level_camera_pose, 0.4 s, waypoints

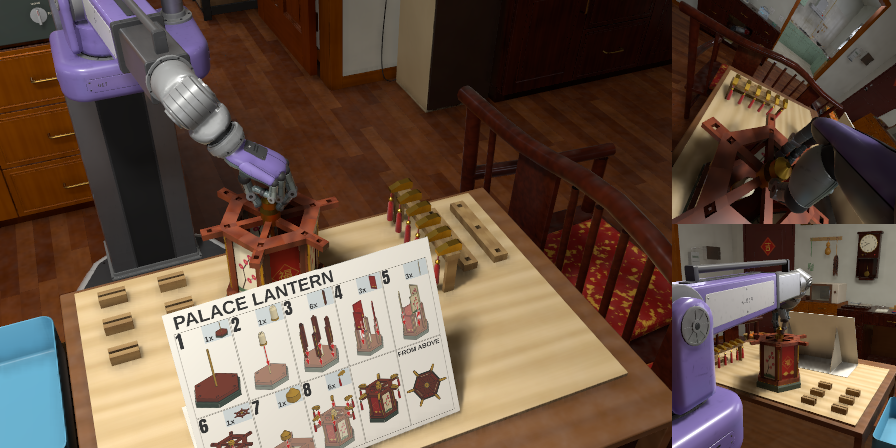R -122 767 993, -1 100 1, 100 1 -6, 25, tips 14 27 122, 23 66 123, 6 66 123, -9 31 75, -18 32 67. Base. Camera 1803, 0 64 77, 100 1 0
R469692498499600501600501494025t500500500i500500500m500500500r500500500l500500500 B500500500

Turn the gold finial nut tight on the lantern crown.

R470692498500600500557500418010t502509498i499495499m500495499r500498494l501500494
